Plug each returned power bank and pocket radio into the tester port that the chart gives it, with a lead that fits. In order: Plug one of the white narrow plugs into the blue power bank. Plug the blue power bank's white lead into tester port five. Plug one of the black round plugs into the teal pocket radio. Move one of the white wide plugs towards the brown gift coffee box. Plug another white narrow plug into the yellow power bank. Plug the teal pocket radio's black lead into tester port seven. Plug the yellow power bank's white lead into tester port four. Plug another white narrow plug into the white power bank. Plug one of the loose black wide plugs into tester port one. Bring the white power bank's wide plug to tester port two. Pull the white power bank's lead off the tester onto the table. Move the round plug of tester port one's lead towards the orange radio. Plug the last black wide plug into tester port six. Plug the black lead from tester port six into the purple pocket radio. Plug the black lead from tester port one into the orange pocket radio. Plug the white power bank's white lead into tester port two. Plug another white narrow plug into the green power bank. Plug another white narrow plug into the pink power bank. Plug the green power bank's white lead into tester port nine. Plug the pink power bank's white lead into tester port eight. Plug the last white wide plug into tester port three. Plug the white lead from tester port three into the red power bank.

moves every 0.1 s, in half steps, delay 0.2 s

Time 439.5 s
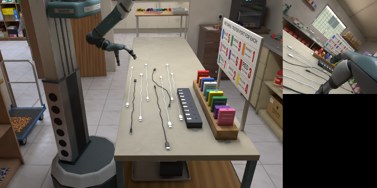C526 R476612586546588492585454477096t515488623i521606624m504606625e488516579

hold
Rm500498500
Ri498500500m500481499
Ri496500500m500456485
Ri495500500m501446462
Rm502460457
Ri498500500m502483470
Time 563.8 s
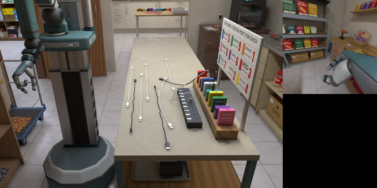C526 R372612481542583462432500426011t515528624i515565625m506543575e368483529

B561499500
B555499501
B547500501
B538500501
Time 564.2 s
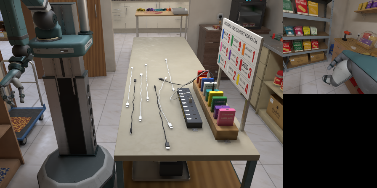C526 R372612454542583462432500426011t515528624i515565625m506543575e368483503

R501498504 B529500500
B517500500
B507500501
B501500505
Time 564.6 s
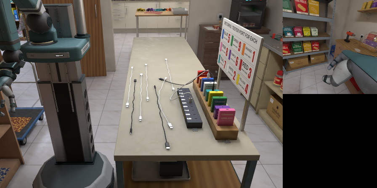C526 R372612438542583462432500426011t515528624i515565625m506543575e368483490

B501500512
B502500519
B503500525
B504500531
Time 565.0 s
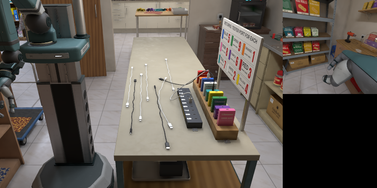C526 R374612438542583463434500425011t515528624i515565625m506543575e370483489

B506500538
R502500500 B506500544
B507500549
B508500554
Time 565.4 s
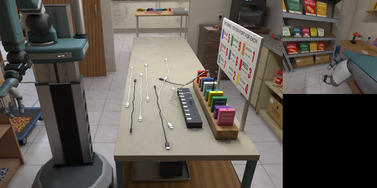C526 R387612436546583467442500419011t515528624i515565625m506543575e378483487

B509500559
B509500564
B510500569
R502500501 B511500573
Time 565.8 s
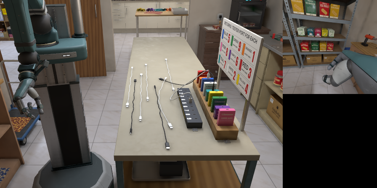C526 R408612437551583475456500410011t515528624i515565625m506543575e391483485

B511500576
B511500580
B512501582
B513501584
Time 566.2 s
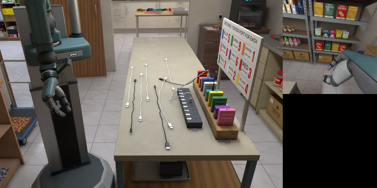C526 R435612442555583487477500403011t515528624i515565625m506543575e408483486

B512501584
B512501585
B513501586
B513501585
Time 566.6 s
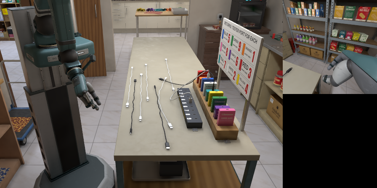C526 R463612456556583502502500400011t515528624i515565625m506543575e427483492

B512501585
B512501583
R499498502 B512501581
B511501578
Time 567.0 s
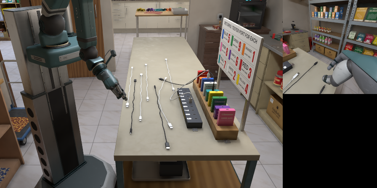C526 R487612477554583516527500404011t515528624i515565625m506543575e443483502

B511501575
B511501571
R500500500 B510501567
B509501563
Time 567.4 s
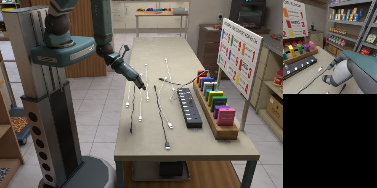C526 R503612500549582528549500413011t515528624i515565625m506543575e455483514

B508501557
B508500552
B507500546
B506500541
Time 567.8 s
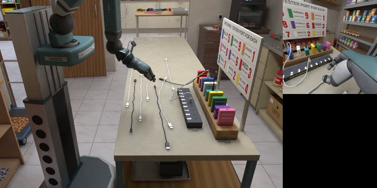C526 R512612521543583536564500423011t515528624i515565625m506543575e462483525

B505500535
B504500528
R500500498 B503500521
B502500514
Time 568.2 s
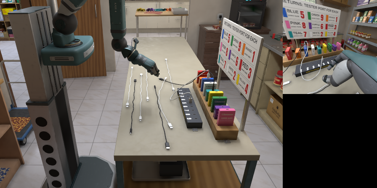C526 R516612535539583541572500431011t515528624i515565625m506543575e465483533

R500500498 B501500508
hold
hold
hold
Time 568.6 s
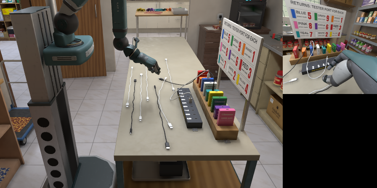C526 R517612539537583542575500434011t515528624i515565625m506543575e466483535

R508490523500494500500
R514478548502488500500
R520474571501484498500
R526474588503480497500
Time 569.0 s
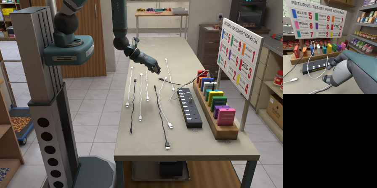C526 R518611543536583544577500436011t515528624i515565625m506543575e464481537

R531476598503478497500
R530480604503478497500
R529484606504478499500
R529488606504478499500
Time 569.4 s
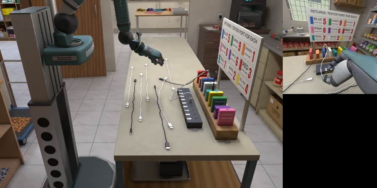C526 R524606561531581550585500448011t515528624i515565625m506543575e461479546

R529494608504480499500
R529504606506482499500
R527528598505484497500
R521552585503486497500
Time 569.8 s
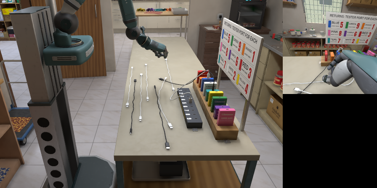C526 R530604584523580556592500462011t515528624i515565625m506543575e462482555

R516578566504490499500
R512594547506496499500
R508604531506498499500
R505606521
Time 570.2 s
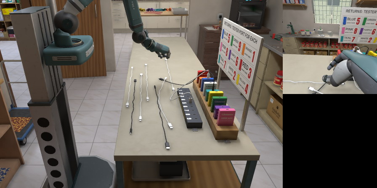C526 R534616600519578560595500470011t515528624i515565625m506543575e473496565

R504602516504498499500
R503594514
R502578510
R502558508502500500500
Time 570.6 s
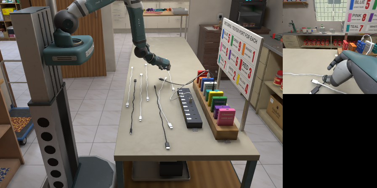C526 R536638605518576562596500471011t515528624i515565625m506543575e482516572

R500530502
hold
hold
hold
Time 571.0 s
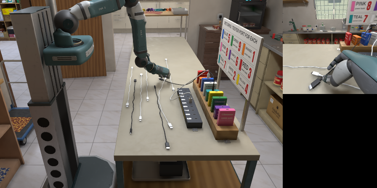C526 R536648607518575563596500471011t515528624i515565625m506543575e485524573

R508512523500496500500t500503500i500497500
R516524546500494500500m500500499
R514526546500494500500
R509522535500494500500t500503499i500497499
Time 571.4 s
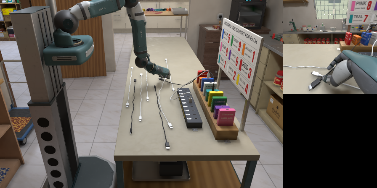C526 R537650610517575564596500473009t515530624i515564625m506543575e485527576

R505516521t499499500i500501500
R503516514500498500500t498500500i500497499
R502510508t498503499i501494498m500500497
R500506502t499504499i501494499
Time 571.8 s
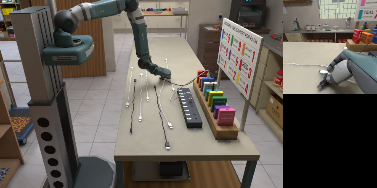C526 R539654617515575564597501476003t518534623i515562625m506543574e484531578

Rm500500497
Ri500498500m500500497
Ri500498499m500500497
Rt499502499m500500497
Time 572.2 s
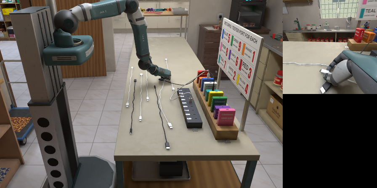C526 R539655618515575564597500477001t516534623i516558624m507543570e484532578

Rt499503500m500500497
Ri500498500m500500497
Rm500501498
hold
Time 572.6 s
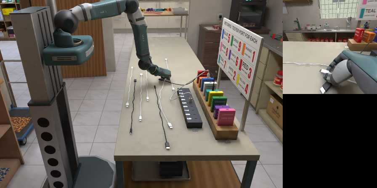C526 R539655618515575564597500477002t516534624i516559624m507543566e484532578

Rt499503499i500497499
R502502510500498500500
R503502522500496500500
R505502528500496500500
R505502528502496500500
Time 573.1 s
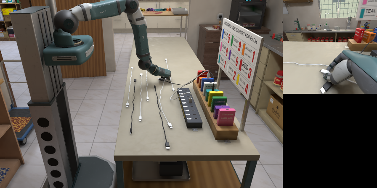C526 R539655619515575564597500478002t516535624i516559625m507544565e484532579

R504504526512502497500
R502506524525510494500
R500510518537514491500
R499512513540514488500
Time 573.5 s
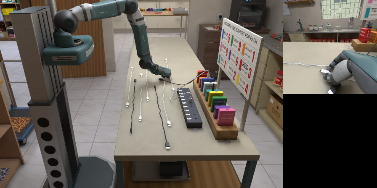C526 R540655625516571569597500477002t516535623i516559625m507544565e483536582

R499514504544514485500m500500501
R498516499546512484500
R497512497531508490500
hold
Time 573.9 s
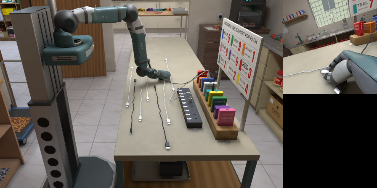C526 R541656628529545584595500468001t517535623i516559624m507544565e483551583

hold
Rt499504499i501495499
Rt500509497i502491497
Rt500513496i502487496m500500499
